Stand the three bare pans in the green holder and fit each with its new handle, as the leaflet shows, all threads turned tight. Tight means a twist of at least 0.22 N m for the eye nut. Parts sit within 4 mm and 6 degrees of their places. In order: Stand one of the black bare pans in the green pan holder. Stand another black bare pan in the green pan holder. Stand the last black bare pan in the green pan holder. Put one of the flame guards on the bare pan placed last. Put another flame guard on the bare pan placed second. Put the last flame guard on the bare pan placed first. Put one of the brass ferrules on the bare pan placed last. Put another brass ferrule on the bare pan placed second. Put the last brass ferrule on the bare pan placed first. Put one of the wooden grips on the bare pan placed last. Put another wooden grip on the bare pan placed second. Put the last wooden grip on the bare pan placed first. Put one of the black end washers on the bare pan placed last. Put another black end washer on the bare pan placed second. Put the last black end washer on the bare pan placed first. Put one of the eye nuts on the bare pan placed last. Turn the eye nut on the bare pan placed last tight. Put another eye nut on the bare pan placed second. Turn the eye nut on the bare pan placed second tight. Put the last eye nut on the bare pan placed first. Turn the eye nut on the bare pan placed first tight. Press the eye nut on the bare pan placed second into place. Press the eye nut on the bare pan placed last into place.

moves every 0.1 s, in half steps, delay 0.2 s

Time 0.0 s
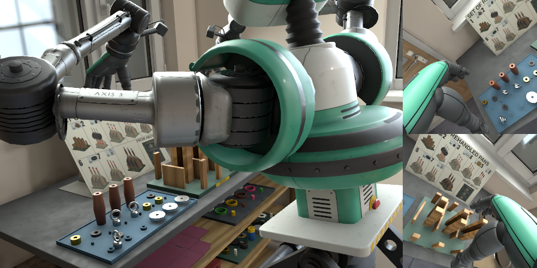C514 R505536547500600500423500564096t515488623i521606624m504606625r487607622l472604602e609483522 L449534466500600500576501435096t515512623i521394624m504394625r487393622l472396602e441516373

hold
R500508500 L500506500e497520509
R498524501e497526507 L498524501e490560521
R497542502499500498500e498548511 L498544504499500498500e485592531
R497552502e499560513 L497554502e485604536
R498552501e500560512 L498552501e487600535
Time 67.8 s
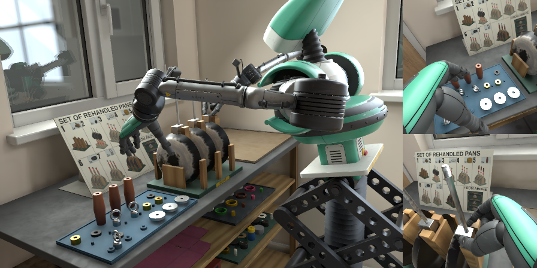C514 R504565591459572444417496556012t517527624i516564626m507545562r490543556l478542551e612515652 L465564474524591535583500445096t515512623i521394624m504394625r487393622l472396602e553532418

Rm499500506r500499504l501499504
Rt497496500m499500506r500499506l501498504
Rm500500505r500499505l500500504
Rt497498500m500500502
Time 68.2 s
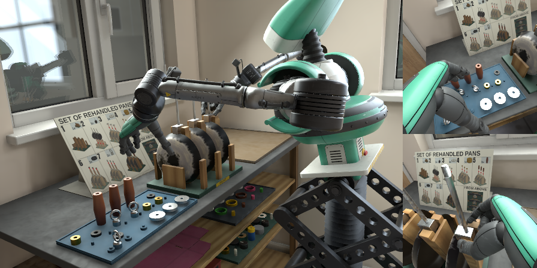C514 R504565591459572444417496556023t516520624i515571626m506544569r490541561l479540555e612515652 L465564474524591535583500445096t515512623i521394624m504394625r487393622l472396602e553532418

Rm500500502r500500502l500500502
Rt497499500
Rt496499500
Rt496500501
R501498502
R505490508
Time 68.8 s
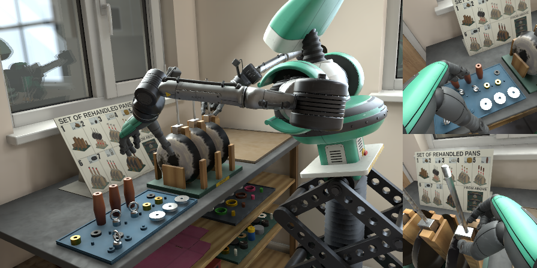C514 R504565591459572444417497556023t516520624i515572626m506543574r490540566l478539559e612515652 L465564474524591535583500445096t515512623i521394624m504394625r487393622l472396602e553532418

R515478519499500503500t496500500e533494500
R534462538495500503500t499501500e570508505
R553452552492498505500t502502500e599540509
R565460556489498505500
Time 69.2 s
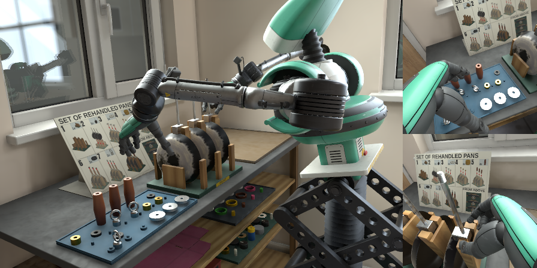C514 R506562593459572444417496556023t512520625i515572626m506543574r490540566l478539559e616515652 L465565474524591535583500445096t515512623i521394624m504394625r487393622l472396602e553532418

R566476550487498506500
R553488537489500505500
R537492524493500504500
R523496514497498502500
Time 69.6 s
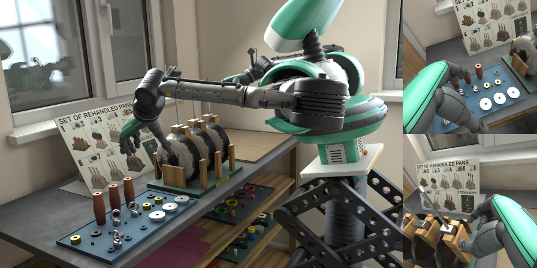C514 R519555604456565438417497556021t514521625i515572626m506543574r490540566l478539559e637525652 L466564474524591535583500445096t515512623i521394624m504394625r487393622l472396602e553532418

R513498508
R505500504497500499500
hold
hold
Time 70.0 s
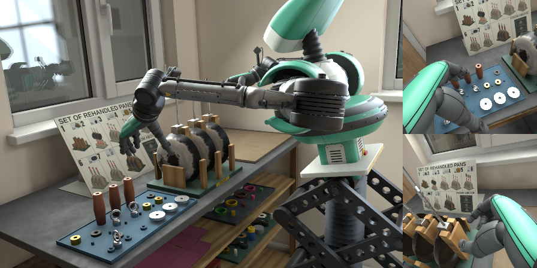C514 R524554607455563436417497555021t514522625i515572626m506543574r490540566l478539559e646533651 L465564474524591535583500445096t515512623i521394624m504394625r487393622l472396602e553532418

R502498499 L500498500
R502488499e500502500 L502488499e502488499
R502472499501500502500e500492500 L502474499501500502500e502470496
R503458501e501474497 L502458499e503454493
R504446499e501464497 L503448498e500448493
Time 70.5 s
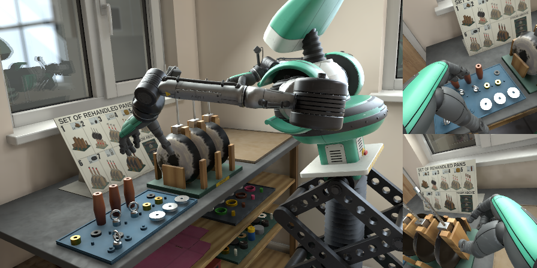C514 R524553607455562436417498556021t514522625i515572626m506543574r490540566l478539559e646533651 L466564474524591535583500445096t515512623i521394624m504394625r487393622l472396602e553531418

R502446499e499464498 L503448498e498450494
R499458498e499466498 L500456500e498456494
R498464501e501468497 L498464501e498458494
R498464501e501468497 L498464501e498458494
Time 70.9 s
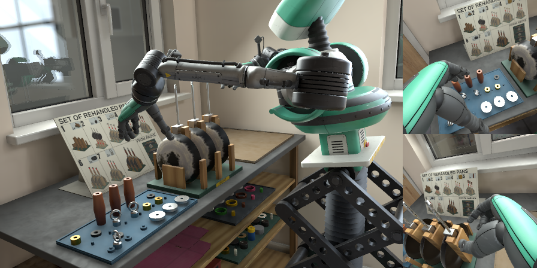C514 R524543606455562436417497556021t514522625i515572626m506543574r490540566l478539559e646527650 L466553473523591536583501445096t515512623i521394624m504394625r487393622l472396602e554521417

R500462500e501468497 L500462500e498456494
R500460500e498468497 L500460500e498454494
R500458500e498468497 L500458500e497452495
R498462501e498472497 L498462501e497452495
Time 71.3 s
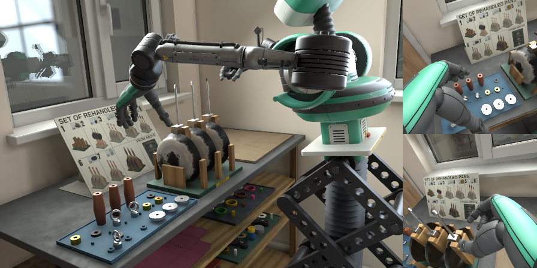C514 R524535606455562436417497556021t514522625i515572626m506543574r490540566l478539559e646520650 L466545474523591536583501445096t515512623i521394624m504394625r487393622l472396602e553512416

R498474501e498474497 L498472501e497452495
R498488501499500498500e498490497 L498486501499500498500e494466499
Re497504499 Le496486501
R498504501
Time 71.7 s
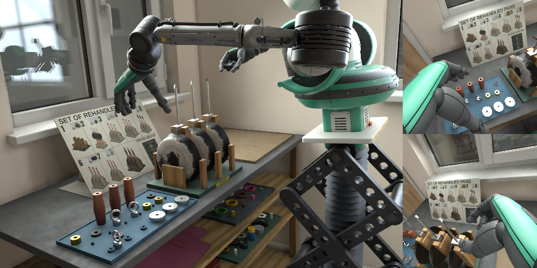C514 R524527607455562436417497556021t514522625i515572626m506543574r490540566l478539559e646514649 L466537474523591535583501445096t515512623i521394624m504394625r487393622l472396602e553502415

R498498501
L500498500
hold
Lm500503500
